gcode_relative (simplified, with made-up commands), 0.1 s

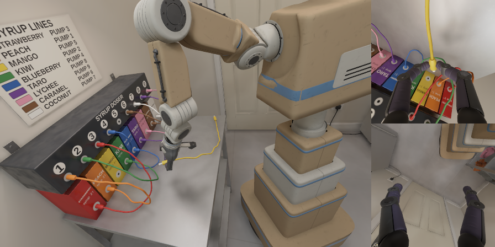R 271 -345 285, 0 0 -100, 0 100 0, 126, tips 0 -74 146, 0 74 147. L 11 632 126, 37 32 -87, -93 14 -35, 10, tips 0 13 146, 0 -13 146. Base. Camera -477 569 609, 82 -8 -57, -25 -94 -22

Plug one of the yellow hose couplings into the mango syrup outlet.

T2 G91 G1 X11.3 Y15.7 Z-0.7 A1.3 B1.3 C-2.8 S0.0
